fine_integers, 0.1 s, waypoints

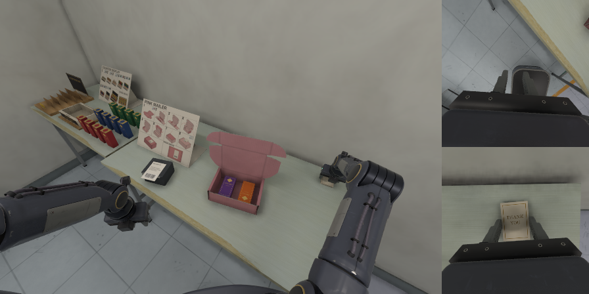R 573 -646 17, 34 -25 -90, -58 -81 0, 59. L 375 228 164, 17 0 -98, -1 -100 0, 32. Base. Camera 56 -12 758, 75 -10 -66, -13 -99 0
57334,-64587,1715,27986,-9003,6248,5909,37522,22818,16360,31275,-104,2740,3202,0,0,0

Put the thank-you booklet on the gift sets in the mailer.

57311,-64524,4691,27992,-9158,6184,5321,37523,22827,16359,31272,-104,2741,3202,-1,-6,7
